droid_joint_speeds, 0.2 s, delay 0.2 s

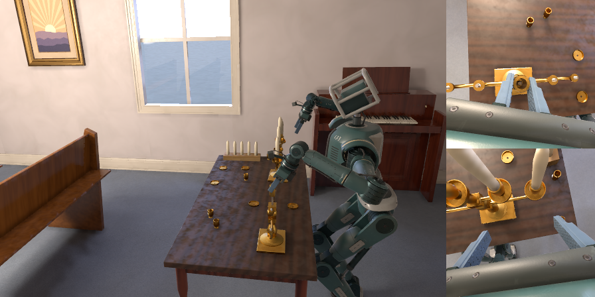R joints 74 109 -43 133 -76 87 29, 308 -397 281, 41 0 -91, 1 -100 0, 110. L joints 93 93 -69 114 -84 82 8, 415 424 270, 48 -13 -87, -25 -97 0, 24. Torso joints 294. Base. Camera 358 1755 930, 18 -92 -34, -98 -18 -3

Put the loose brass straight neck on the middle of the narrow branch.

[0.00, 0.00, 0.00, 0.00, 0.00, 0.00, 0.00, 0.00, -0.17, 0.09, -0.15, 0.09, -0.10, -0.30, -0.01, 1.00, 0.000, 0.000, 0.000, 0.00]
